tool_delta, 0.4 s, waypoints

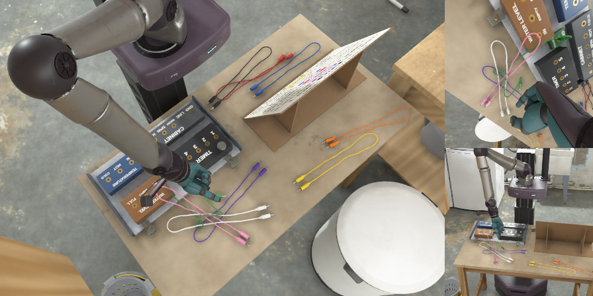R -76 1035 285, 79 49 -37, -32 84 44, 10, tips 15 29 125, 15 64 125, 6 43 74, -10 40 66, -21 39 59. Base. Camera 1149, -5 92 38, 100 5 0

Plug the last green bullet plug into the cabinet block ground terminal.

R494508498501496540501t500500500i500500500m500500500r499500500l500500500 B500500500
